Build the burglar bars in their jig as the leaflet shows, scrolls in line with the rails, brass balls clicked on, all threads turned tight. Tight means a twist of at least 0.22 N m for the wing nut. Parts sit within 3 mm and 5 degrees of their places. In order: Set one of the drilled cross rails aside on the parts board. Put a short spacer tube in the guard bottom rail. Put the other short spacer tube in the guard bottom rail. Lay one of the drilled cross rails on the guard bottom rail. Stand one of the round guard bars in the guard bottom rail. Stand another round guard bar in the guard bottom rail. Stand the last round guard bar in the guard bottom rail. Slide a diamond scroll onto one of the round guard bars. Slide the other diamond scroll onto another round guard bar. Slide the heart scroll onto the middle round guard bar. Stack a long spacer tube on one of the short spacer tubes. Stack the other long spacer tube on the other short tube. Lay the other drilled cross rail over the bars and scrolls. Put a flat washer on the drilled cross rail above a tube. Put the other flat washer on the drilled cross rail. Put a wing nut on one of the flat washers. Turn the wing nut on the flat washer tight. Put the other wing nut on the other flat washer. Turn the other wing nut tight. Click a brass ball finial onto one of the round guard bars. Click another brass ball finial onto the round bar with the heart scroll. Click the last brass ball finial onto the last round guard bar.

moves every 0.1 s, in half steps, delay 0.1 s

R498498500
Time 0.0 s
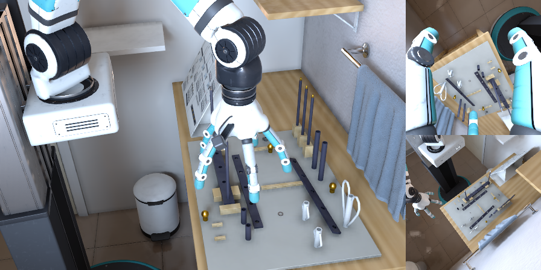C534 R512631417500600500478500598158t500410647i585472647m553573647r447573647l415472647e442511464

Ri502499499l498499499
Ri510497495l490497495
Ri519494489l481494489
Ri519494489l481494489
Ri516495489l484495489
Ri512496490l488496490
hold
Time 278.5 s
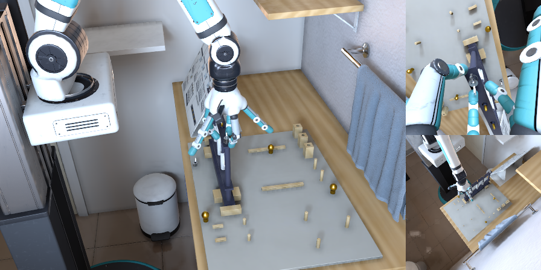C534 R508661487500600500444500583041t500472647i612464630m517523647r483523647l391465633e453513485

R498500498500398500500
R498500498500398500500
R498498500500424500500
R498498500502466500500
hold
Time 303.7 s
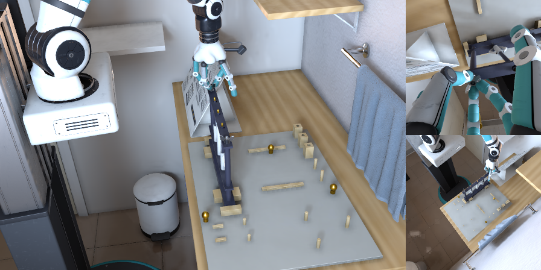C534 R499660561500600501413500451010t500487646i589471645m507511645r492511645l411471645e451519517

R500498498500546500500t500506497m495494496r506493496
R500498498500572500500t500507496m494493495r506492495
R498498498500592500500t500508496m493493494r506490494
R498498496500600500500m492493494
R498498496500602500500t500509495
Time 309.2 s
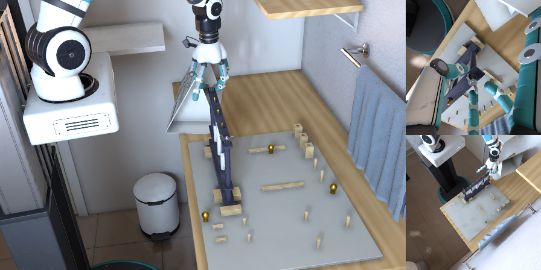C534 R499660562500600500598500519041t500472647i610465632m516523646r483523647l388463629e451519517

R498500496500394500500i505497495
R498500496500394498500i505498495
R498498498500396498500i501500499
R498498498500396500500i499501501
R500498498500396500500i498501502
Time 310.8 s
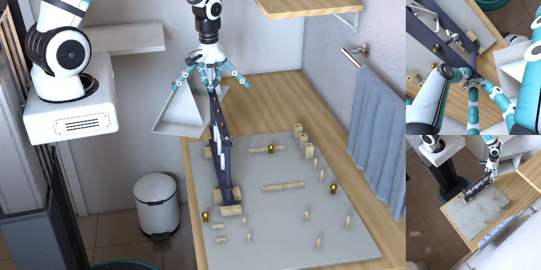C534 R499661561500600500503500600019t500483647i613463629m511515647r489515647l387464629e451519517

Rt500502500i500500499m499498500r501498500l500499500
Rt500504501i500500499m498497501r502497501
Rt500498501i501500499r502497501
Rt500502499m499499499r501499499l500501500
Rt500507495i499500501m497496496r504496496l502501502
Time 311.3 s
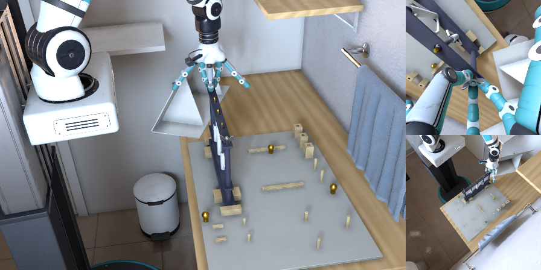C534 R499661561500600500503500600013t500485647i613464629m509512647r492511647l388463629e451519517

Rt500512493i495501504m495493494r506493494l505502505
R500498498500512500500t500513492i494502505m494492494r507491493l507502506
R498496498500534500500i494502505l507502506
R498496498500562500500t500512493i494502505l507502505
R498496498500588500500i494502505r505491494l505502504
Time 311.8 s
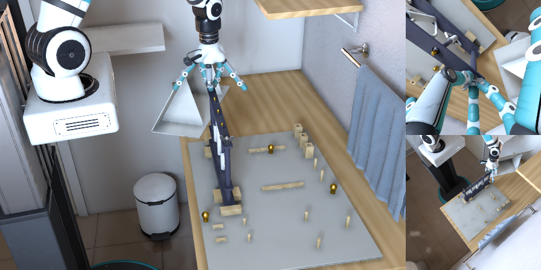C534 R499661561500600500521500598010t500487646i607465634m508511645r493511645l395466636e451520517

R498496498502600500500i494502504m493493494
R498496498502602498500i494502504
R498496498500604500500i494502504l500500499
R498496498500604500500i494502504m493493495
R500496498500604500500i494502504
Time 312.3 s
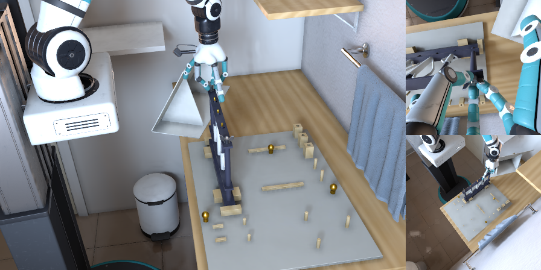C534 R499661561500600500592500539010t500487645i599468640m508511645r493511646l401468640e451519517

R498496498500604500500i493502504l505502503
R498496498502604500500i493502503l507502504
R498496498502604500500
R500496498500604500500l505502503
R500496498500604500500i499500501m493492494l504501502
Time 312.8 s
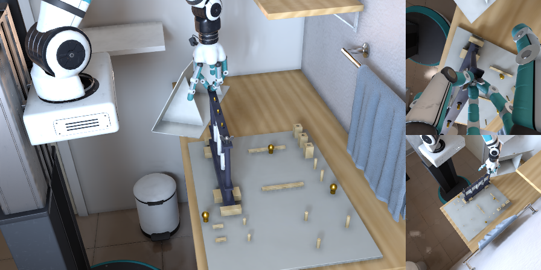C534 R499661561500600500583500444010t500487645i589471644m508511645r493511646l407470643e451519517

R498496498500604500500
R498496498500604500500
R498496498500604500500
R498496498502604500500
R498496498502604500500
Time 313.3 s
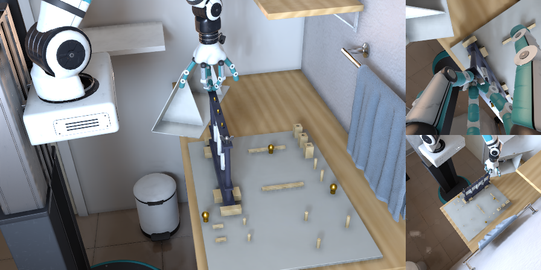C534 R499661561500600500499500400010t500487645i589471645m508511645r493511646l410471645e451519517

R498496498500602500500
R500496498500576500500
R500496498500534500500
hold
R498496498
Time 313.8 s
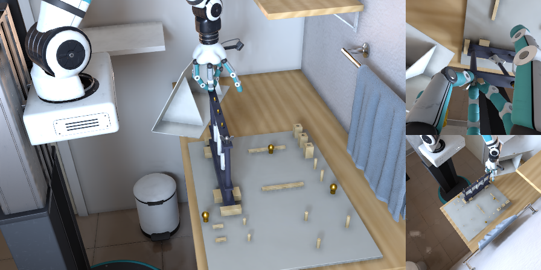C534 R499661561500600500439500421010t500487645i589471645m508511645r493511646l410471645e451520517

Rt500511494
Rt500505497m497496497r503496497
Rt500499500m500500501r500501500
R498496498500498498500m500501500
R498496498500496500500m500501500r499500500
R498498498500492500500t500499500m500501499r499500500
R500500498500490500500m501501499r499501499
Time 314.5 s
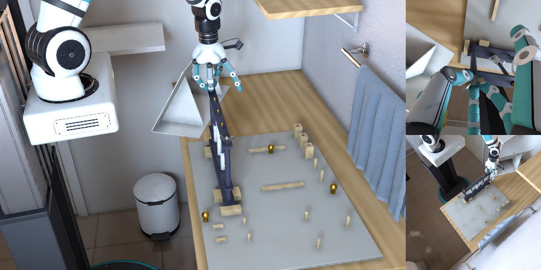C534 R499661561500600500441500419014t500486646i589471645m509513646r492512646l410471645e451519517

R498498498500486500500t500494500i503499499m503504500r496505500l497499499
R498498496500478500500t500490500i513496493m506508500r493509500l487496493
R498498496500454500500t500488501i518495489m507509501r492510501l483495489
R498498496500422500500t500491501i516495489l485495489
R498498498500404500500i512496490
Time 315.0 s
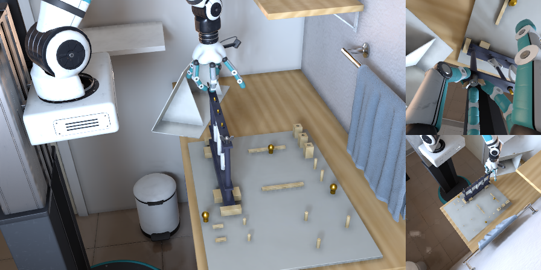C534 R499661561500600500468500405034t500475646i602467638m515520646r485521646l397466638e451519517

R498498498500400500500i508497493l494498495
R500498498500398500500t500499500
R500498498500398500500i503499497
R498498496500398500500l496499497
R498498496500398500500i501500499l496499497
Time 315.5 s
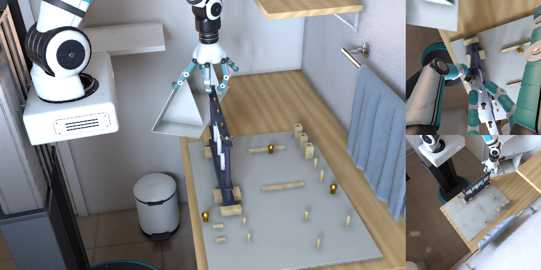C534 R499661561500600500560500420041t500472647i612464630m517523647r483523647l392465634e451519517

R498498498502398500500l496499496
R500498498500398500500l497499497
R500498498500398500500l497499497
R498498498500398500500
R498498498500398500500
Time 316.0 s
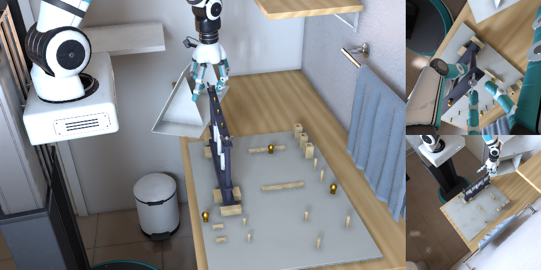C534 R499661561500600500600500505041t500472647i613463629m517523647r483523647l390464632e451519517

R498498498500398500500l497499497
R498498498500398500500l497499497
R498498496500398500500
R498498496500398500500
R498498498500400500500
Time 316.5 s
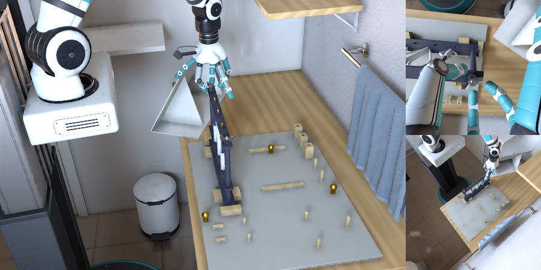C534 R499661561500600500551500586041t500472647i613463629m517523647r483523647l389464631e451519517

R500498498500400500500
R500498498500398498500
R498498498500398498500
R498498498500398500500
R498498498500398500500
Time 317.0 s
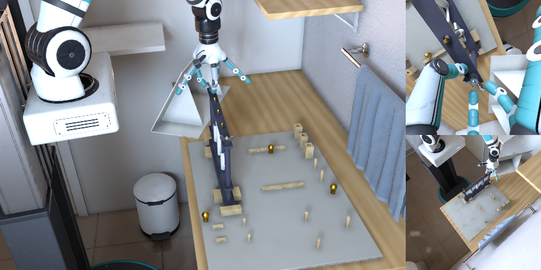C534 R499661562500600500458500591041t500472647i613463629m517523647r483523647l388464630e451519517

R498498496500398500500
R498496496500398500500
R498498498500398500500
R500498498500398500500
R500498498500398500500
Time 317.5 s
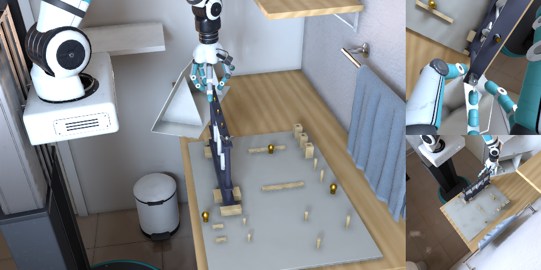C534 R499661561500600500401500515041t500472647i613463629m517523647r483523647l388464630e451519517

R498498498500398500500
R498498496500412500500
R498498496502450500500
hold
hold
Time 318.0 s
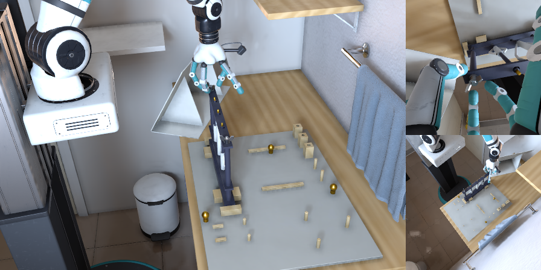C534 R499661561500600500415500447041t500472647i613463629m517523647r483523647l388464630e451519517

Rt500501500m499499500l499499499
Rt500504500m497496500r502497500
Rt500508500m495494500r504494500
Rt500510500m494492500r506491500l499500499
Rt500511500m493491500r507490500
Rt500504500m497495500r504494500
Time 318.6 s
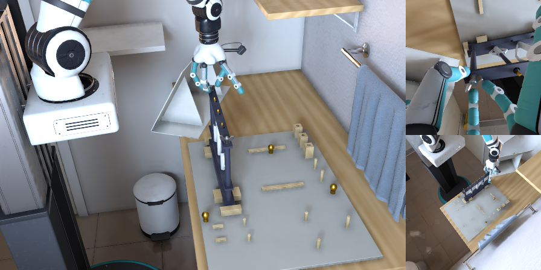C534 R499661561500600500415500447026t500480647i613463629m512517647r487518647l388463630e451519517

Rt500505498i498500502m497495498r503496498l500500499
Rt500502500i500500501m499498500r501498500l498500498
Rt500504500m498497500r503497500
Rt500504498i499500501m497496498r503497498l498499498
Rt500508495i496501504m495493495r505493495l501500501
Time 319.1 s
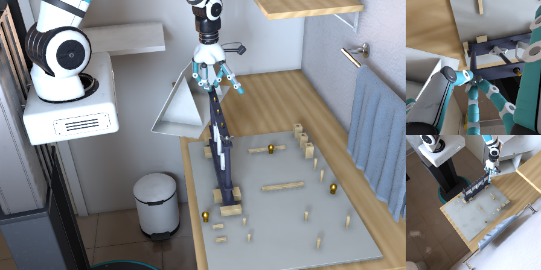C534 R499661561500600500415500448013t500486647i612464630m509512647r491512647l390465632e451519517

Rt500508494i493502506l505501504
Rt500509495i492503506m494492495r505493496l506502505
R498496498500516498500t500509495i493502505l507502505
R498496498500540500500i494502505l506502504
R498496498500566500500t500510495i494502504m494492495r506492495l505502503
